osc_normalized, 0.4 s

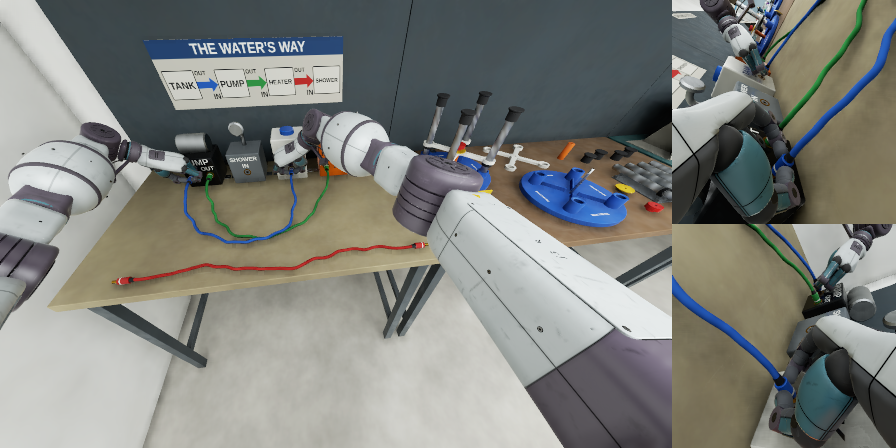R 977 233 46, 48 11 -87, -23 97 -1, 3, tips 26 41 134, 27 73 135, 9 56 78. L 898 592 47, 46 -4 -89, -18 97 -14, 3, tips 27 -41 134, 31 -72 135, 9 -56 78. Base. Camera 232 5 534, 70 5 -72, 7 -100 0

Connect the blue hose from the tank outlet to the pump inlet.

[0.028, 0.004, 0.007, 0.010, -0.049, 0.049, 1.00, 0.008, 0.073, -0.051, 0.017, -0.061, -0.053, 0.000, 0.000, 0.000, 0.024, 0.007, 0.007, 0.015, -0.100, 0.002, 1.00, 0.012, -0.068, -0.051, 0.014, 0.057, -0.053, 0.000, 0.000, 0.000, -0.002, 0.000, 0.000]
